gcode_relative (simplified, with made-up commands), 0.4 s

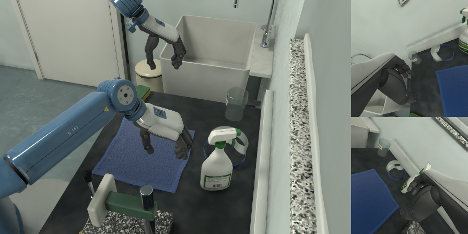R 500 -501 1023, -1 1 -100, 93 -35 -2, 65, tips 21 24 177, 30 112 178, 6 107 178, -18 108 173, -39 121 156. L 677 -185 1099, -2 2 -100, -93 36 2, 65, tips 21 -23 177, 29 -112 178, 6 -107 178, -18 -108 173, -39 -123 156. Camera 184 -1111 1775, 37 64 -67, 86 -51 0

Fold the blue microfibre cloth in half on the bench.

T1 G91 G1 X-0.1 Y3.7 Z-57.2 A-0.1 B0.3 C-8.0 S42.1
T1 M100 (thumb) 0.0 8.0 0.0
T1 M100 (index) 0.0 -9.5 0.0
T1 M100 (middle) 0.0 -5.6 0.0
T1 M100 (ring) 0.0 -6.7 0.0
T1 M100 (little) 0.1 -13.6 -0.2
T2 G91 G1 X11.7 Y-44.0 Z-51.5 A-0.2 B0.4 C-8.1 S42.4
T2 M100 (thumb) 0.0 -8.0 0.0
T2 M100 (index) 0.0 9.4 0.0
T2 M100 (middle) 0.0 5.6 0.0
T2 M100 (ring) 0.0 6.7 0.0
T2 M100 (little) 0.2 13.9 -0.4
